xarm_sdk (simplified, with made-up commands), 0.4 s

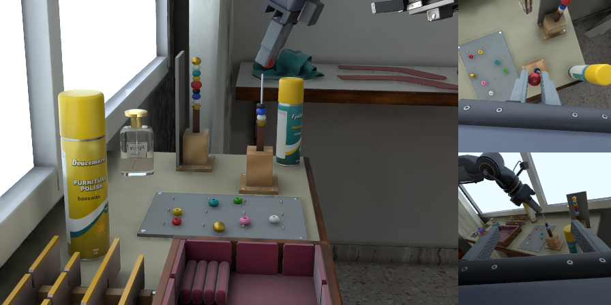R 278 -302 310, 84 54 -7, 50 -82 -28, 110. L 524 -128 227, 37 -17 -91, -43 -90 -1, 19. Camera 561 888 374, 2 -96 -29, -100 -3 2
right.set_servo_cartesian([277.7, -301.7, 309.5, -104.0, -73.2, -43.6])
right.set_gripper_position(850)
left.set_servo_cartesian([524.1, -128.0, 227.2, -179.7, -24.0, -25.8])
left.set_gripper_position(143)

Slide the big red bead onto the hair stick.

right.set_servo_cartesian([277.7, -301.6, 309.6, -104.1, -73.3, -43.6])
left.set_servo_cartesian([517.8, -134.6, 225.3, -179.8, -23.9, -26.0])
left.set_gripper_position(0)
